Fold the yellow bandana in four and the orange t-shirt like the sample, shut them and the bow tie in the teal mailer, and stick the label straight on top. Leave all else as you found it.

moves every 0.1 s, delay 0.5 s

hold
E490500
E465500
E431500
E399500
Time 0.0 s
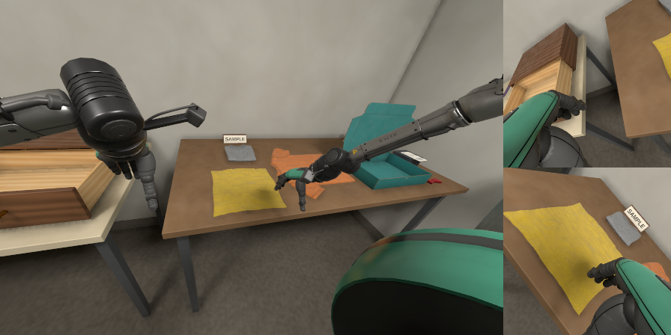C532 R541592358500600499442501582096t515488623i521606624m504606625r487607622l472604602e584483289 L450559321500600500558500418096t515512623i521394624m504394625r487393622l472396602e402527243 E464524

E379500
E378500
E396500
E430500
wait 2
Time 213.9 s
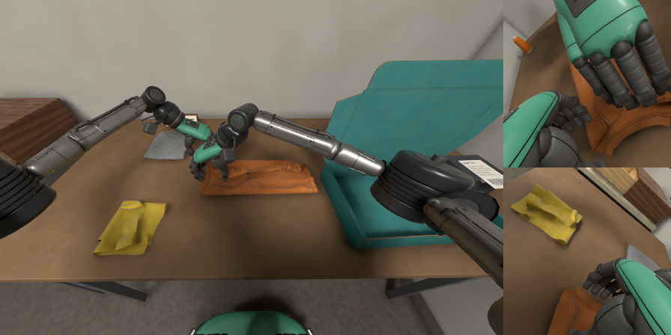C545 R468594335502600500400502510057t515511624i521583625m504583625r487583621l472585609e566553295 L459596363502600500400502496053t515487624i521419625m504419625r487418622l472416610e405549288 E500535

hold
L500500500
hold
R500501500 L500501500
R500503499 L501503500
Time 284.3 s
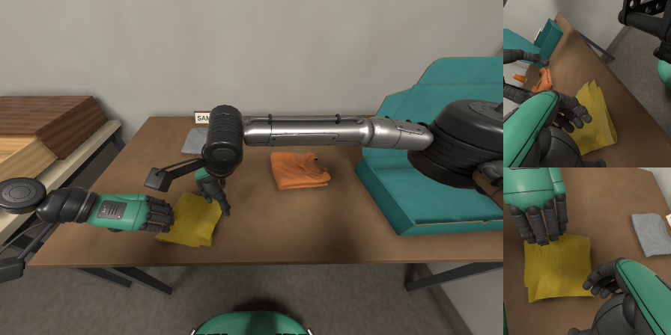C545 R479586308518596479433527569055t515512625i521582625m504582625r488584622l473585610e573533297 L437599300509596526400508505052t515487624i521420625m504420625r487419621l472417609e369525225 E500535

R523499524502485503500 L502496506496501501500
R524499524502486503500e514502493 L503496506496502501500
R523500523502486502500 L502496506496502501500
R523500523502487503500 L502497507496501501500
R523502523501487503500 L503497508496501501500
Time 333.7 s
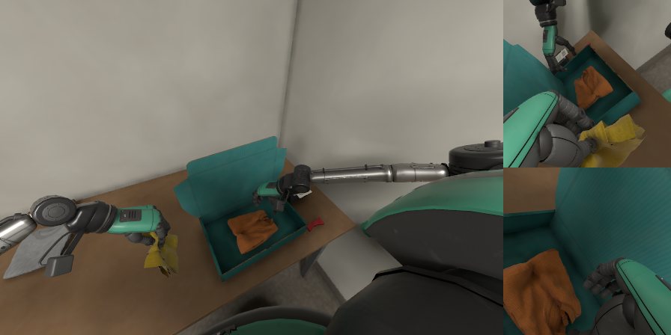C541 R512633346503600498419504559058t515511624i521583625m504583625r487584622l472586609e602547303 L436610304500600500409500458000t514458624i524446626m502447626r487453622l473451610e378557221 E474541

R499517502501511500500
R499519503501511500500
R499520501500510501500
R499519501501508501500
R500517501501507500500
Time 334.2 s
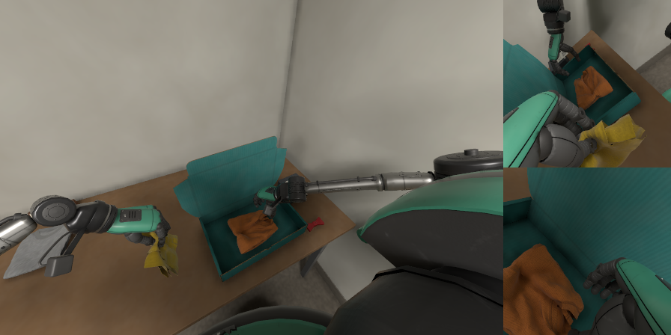C541 R512640348501600498435502576058t515511624i521583625m504583625r487584622l472586609e599552304 L436610304500600500409500458000t514458624i524446626m502447626r487453622l473451610e378557221 E474541

R500514501501506500500
R499508501
hold
R500500500
hold
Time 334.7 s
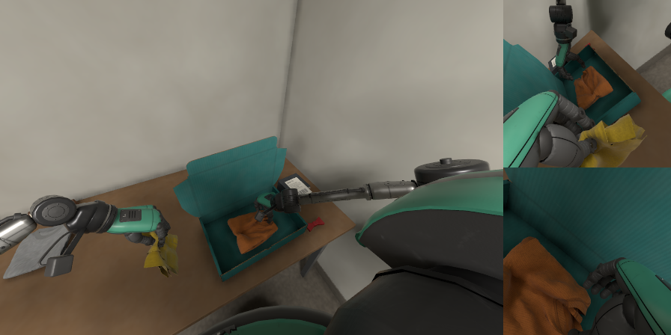C541 R511650348500600499448501586058t515511624i521583625m504583625r487584622l472586609e595558306 L436610304500600500409500458000t514458624i524446626m502447626r487453622l473451610e378557221 E474541

hold
R500502499
R500505500
R500508500500501500500
R500510500
R500512499
R500512499
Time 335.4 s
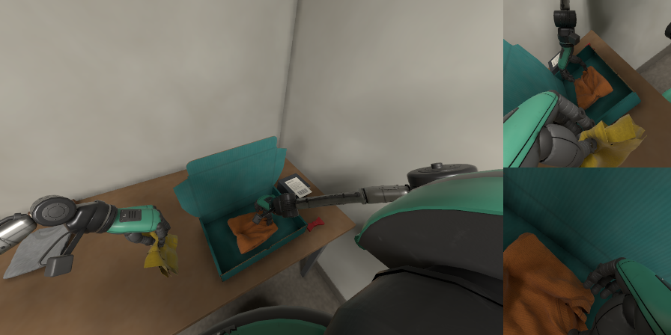C541 R511653349500600500452500588058t515511624i521583625m504583625r487584622l472586609e594561306 L436610304500600500409500458000t514458624i524446626m502447626r487453622l473451610e378557221 E474541

R500511499
R500511499
R500509500
R500507500
R499504500
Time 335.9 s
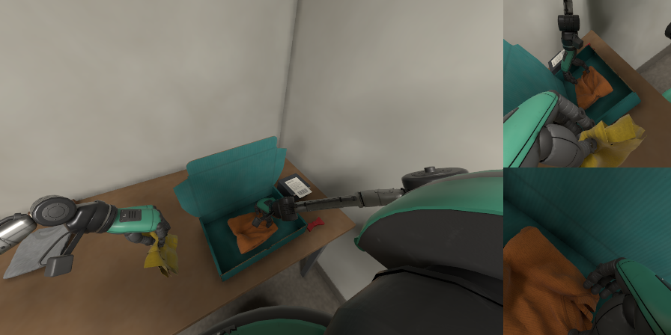C541 R511658349500600500453500588058t515511624i521583625m504583625r487584622l472586609e592563305 L436610304500600500409500458000t514458624i524446626m502447626r487453622l473451610e378557221 E474541

R500502500
hold
hold
hold
hold
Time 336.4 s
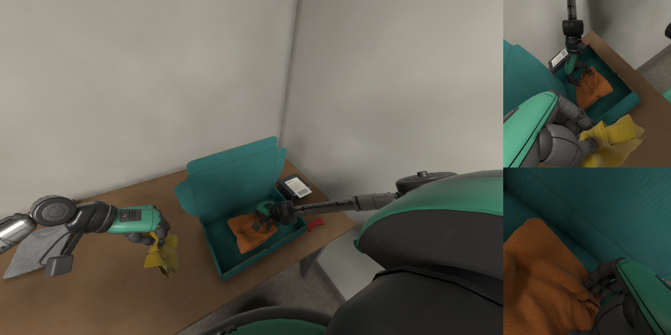C541 R511662348500600500453500588058t515511624i521583625m504583625r487584622l472586609e591566305 L436610304500600500409500458000t514458624i524446626m502447626r487453622l473451610e378557221 E474541

R500501500
Ri501500501
R500501500
R500501500
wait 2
R500502500
Ri500501499
R500501500
hold
Ri499501500
Rt500499500
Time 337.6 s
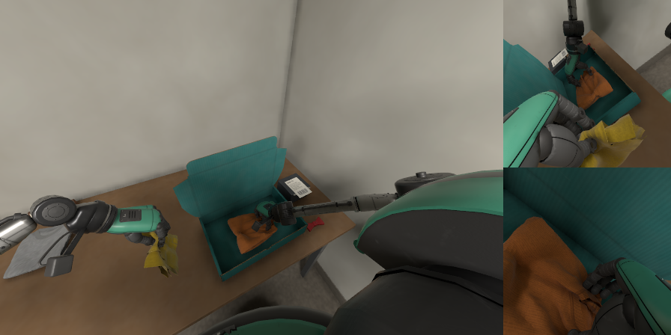C541 R511663349500600500453500588058t515510624i522583626m504583625r487584622l472586609e590567305 L436610304500600500409500458000t514458624i524446626m502447626r487453622l473451610e378557221 E474541

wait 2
Ri500501500m500501499r500501500
Rt501493500i500508500m500508499r500507500l501503500
Rt501485500i500515500m500514500r500512500l501507498
Rt501478498i501522498m500517500r500514500l500511496
Rt501477495i501520497m500515500r500513500l499513494
Rt501483495m500509500r500509500
R500501500t500491496i500506498r500506500l499507497
Rt499502501i500497501l500503498
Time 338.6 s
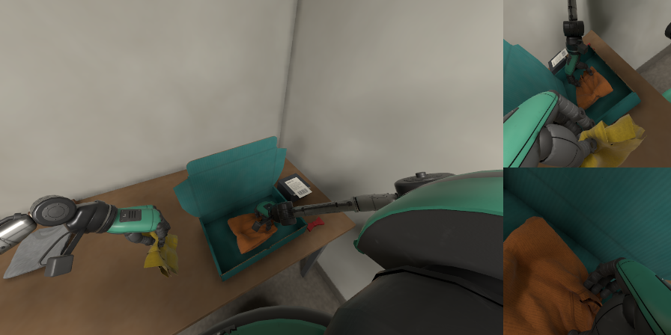C541 R511663349500600500453500588061t515509624i521585625m504585625r487585622l472587609e590567305 L436610304500600500409500458000t514458624i524446626m502447626r487453622l473451610e378557221 E474541

Rt499507503i500495502
R500501500t499507504i500495502
Rt500505502
Rt500504502
R500501500
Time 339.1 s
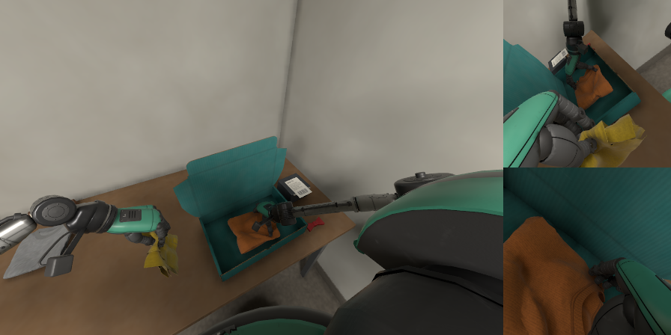C541 R511663349500600500453500588096t516481620i521610622m504605625r487604622l472602604e590567305 L436610304500600500409500458000t514458624i524446626m502447626r487453622l473451610e378557221 E474541

Rt500503501
Ri500498500
hold
hold
hold
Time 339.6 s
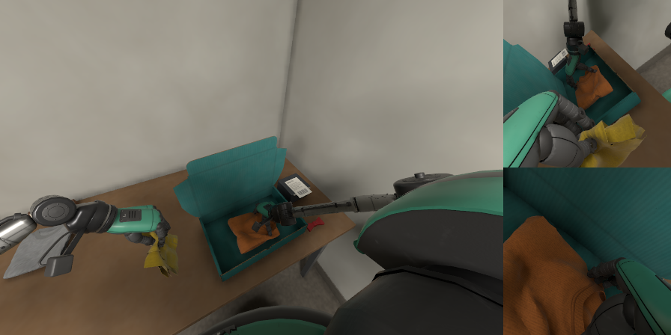C541 R511664349500600500453500588096t515488623i521605624m504605625r487605622l472603603e590567305 L436610304500600500409500458000t514458624i524446626m502447626r487453622l473451610e378557221 E474541

R500501500
Rt501501500
Ri500497501
Ri499495502
Ri499493502
Ri499492502
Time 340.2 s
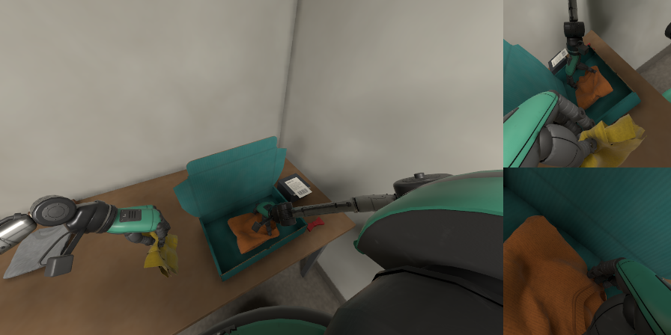C541 R511664349500600500453500588096t515490624i521604624m504605625r487605622l472603603e590567305 L436610304500600500409500458000t514458624i524446626m502447626r487453622l473451610e378557221 E474541

R501501500i500492502
hold
Ri500495501
R500501499t500501500i500495501
hold
Rt500502500
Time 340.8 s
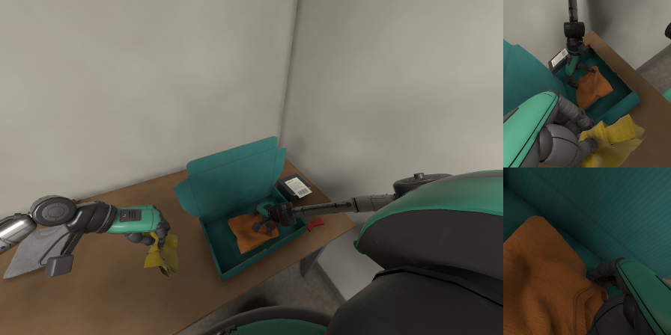C541 R511664349500600500453500588096t515490623i520600626m504605625r487605622l472603603e590567305 L436610304500600500409500458000t514458624i524446626m502447626r487453622l473451610e378557221 E474541

hold
Rt500503500i500497500
Rt500503500i500498500
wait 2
Rt500501501
Ri500497501
Rt501501501
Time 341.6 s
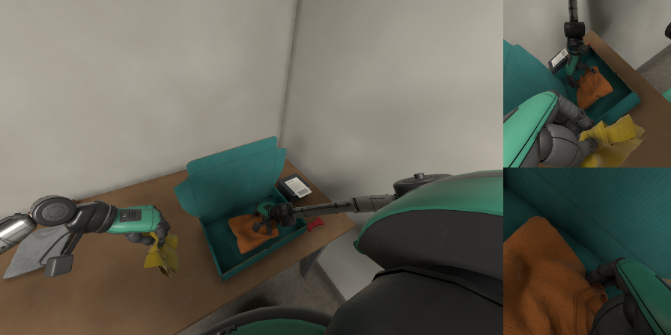C541 R511664349500600500453500588094t515491623i520595627m504605625r487605622l472603603e590567305 L436610304500600500409500458000t514458624i524446626m502447626r487453622l473451610e378557221 E474541

R500499500t501501500
R500495500
R500491500i501498500
R500486500499500499500i501499500
R500482500t499497500i501506499
R500479501t499496500i500510498
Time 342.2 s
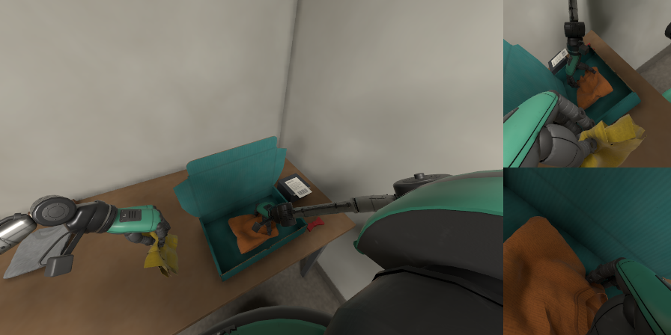C541 R511664349500600500453500588092t515493624i520595627m504605625r487605622l472603603e590567305 L436610304500600500409500458000t514458624i524446626m502447626r487453622l473451610e378557221 E474541

R501477502499500500500i500510498
R503476501498500499500
R506474501497500499500i500503499
R509473501496501498500
R512473502496501498500
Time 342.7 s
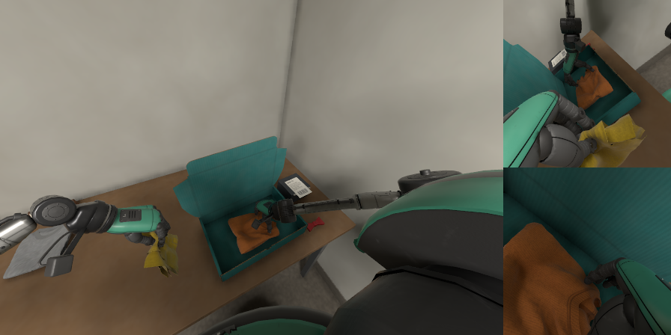C541 R511659348501600499453501588091t516493624i521594627m504605625r487605622l472603603e592565305 L436610304500600500409500458000t514458624i524446626m502447626r487453622l473451610e378557221 E474541

R514476502497501498500
R516480503497501498500
R518484502496501498500
R520486502496501499500
R521488501497501499500
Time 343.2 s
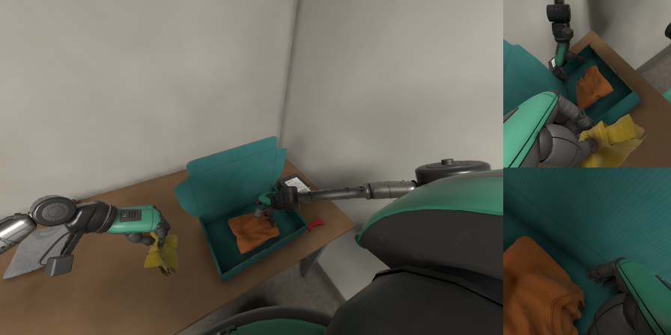C541 R514647349502600496453505588096t515489623i521603625m504605625r487605622l472603603e596557305 L436610304500600500409500458000t514458624i524446626m502447626r487453622l473451610e378557221 E474541

R522490501497502498500
R521492500
R520494501497501499500
R518497501
R515498501498501499500
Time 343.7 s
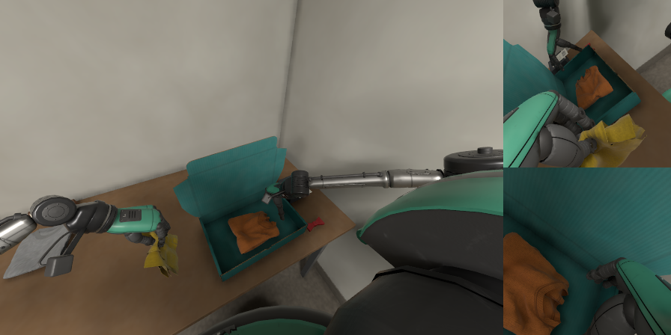C541 R522637350505599489455512589096t515489623i521602625m504605625r487605622l472603603e602549302 L436610304500600500409500458000t514458624i524446626m502447626r487453622l473451610e378557221 E474541

R509499499
hold
hold
hold
R502500500t500508501i500497500m500494500r500495500l500498502 L503500502
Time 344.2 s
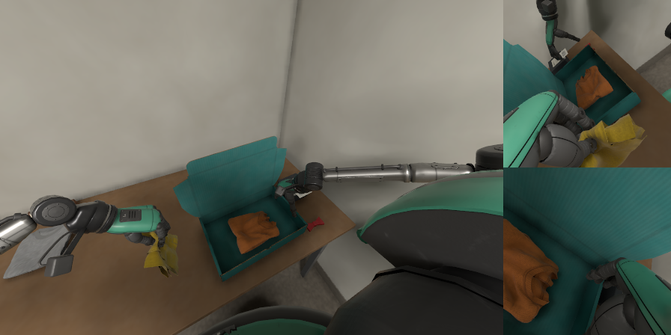C541 R532633350507599485457516589096t515489623i521602625m504605625r487605622l472603603e606543298 L436610304500600500409500458000t514458624i524446626m502447626r487453622l473451610e378557221 E474541

R504500500t500514501i500491500m500489500r500490500l500493504 L507500504
R506500500t500514500m500488500r500489500 L510500505
R506500499t500511500i500494499m500488500r500489500l500494503 L511499506
R506500499t500511500i500493499m500488500r500489500l500492503 L511499506
R507500499501500500500t500507500i500490500m500488500r500489500l500489503 L512500507
R507500499t500506500i500490500m500490500r500489500l500490502 L513500507
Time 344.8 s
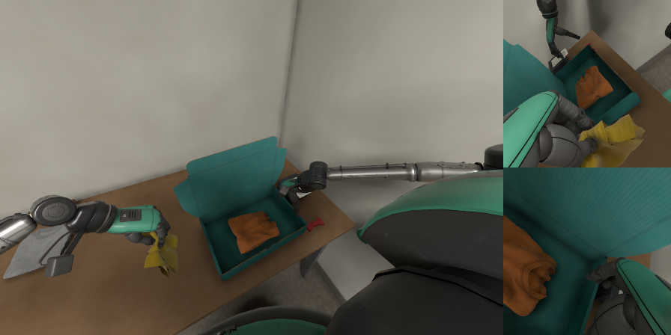C541 R535633350508598484458518589096t515491624i521601626m504604625r487604622l472603603e607542297 L436610304500600500409500458000t514458624i524446626m502447626r487453622l473451610e378557221 E474541

R508500499t500504500i500495500m500495500r500495500l500493500 L514500508500499500500
R508500499i500496500m500497500r500496500l500496500 L515500509
R509500499500500501500t500503500i500496500l500496500 L517500510
R509500498i500497500m500498500 L517500510501500500500
R509500499501500500500t501512498i500493499m500496499 L518500510
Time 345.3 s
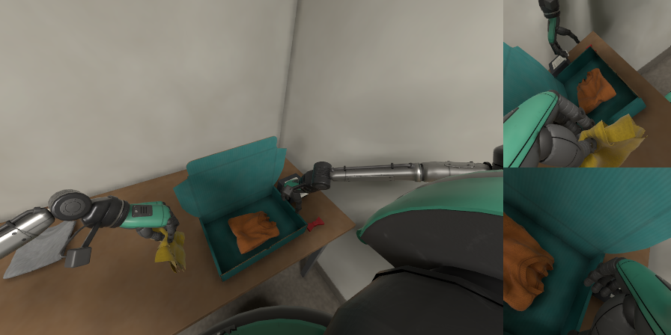C541 R538633349508598484458517589060t515511625i521587626m504584625r487586622l472590609e608540296 L441610307500600500409500458000t514458624i524446626m502447626r487453622l473451610e380559226 E474541

R509500499501500500500t500502500i500498500m500499500 L518500510
R509500499t500499500i500501500m500501500 L519500511
R510501498i500503500 L519500511500499500500
R510501498501500500500 L520500511
R510501499 L521501511e510501518
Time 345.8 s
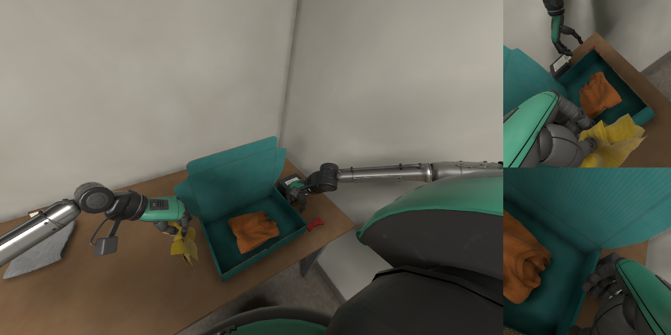C541 R542633349507599485458517589048t515515624i521579626m504578625r487579622l472581609e610538293 L449611312500600500410500457000t514458624i524446626m502447626r487453622l473451610e383561233 E474541

R510500499 L521501512
R510501499 L521500512
R510501499501500501500 L522500512
R510501499 L522500512501499499500
R510501499 L522501513
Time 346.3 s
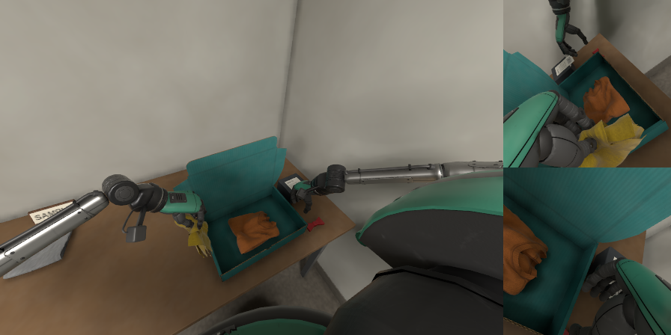C541 R547634348507599486458515589046t515517624i521578625m504578625r487579622l472580609e612535291 L459611317500600500410499456000t514458624i524446626m502447626r487453622l473451610e388564241 E474541

R509501499 L522501513
R509501499 L523501513
R509501499501500500500 L523500513501499499500
R509502499 L523500513
R509502499 L523501513501499499500
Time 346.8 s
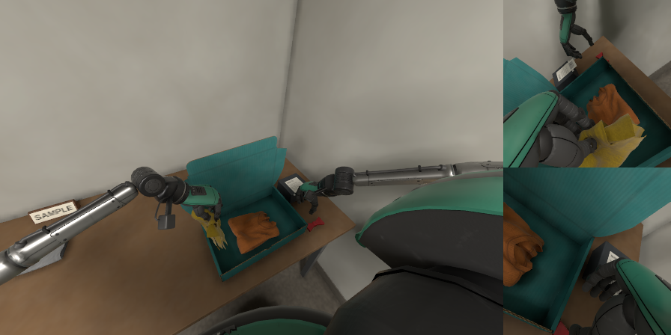C541 R552634348506599488458514590046t515516624i521578625m504578625r487579622l472580609e613532288 L470611323500600500410500456000t514458624i524446626m502447626r487453622l473451610e394565250 E474541

R509502499501500501500 L523501512501499499500
R508502499 L523502512
R507503499 L522502513501499499500e518498514
R507504499501500500500 L522501513
R507505499 L521501512501500498500
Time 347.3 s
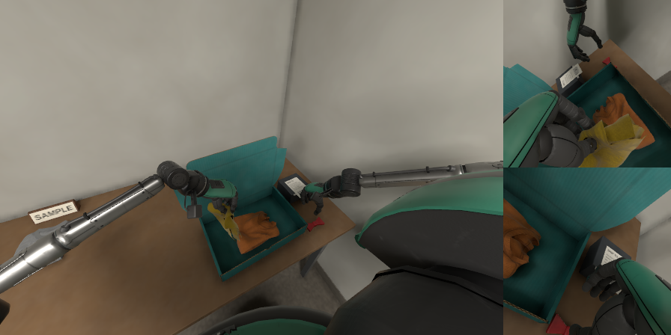C541 R556635347506599489458513590046t515516624i521578625m504578625r487579622l472580609e614531287 L482612330501600501411501455000t514458624i524446626m502447626r487453622l473451610e403566258 E474541

R507505499501500501500 L521502511501500498500
R507506499501500501500 L521503511
R506506499 L520503511501499499500
R506507499501500500500 L519503510
R505507500502499500500 L517503510501499499500
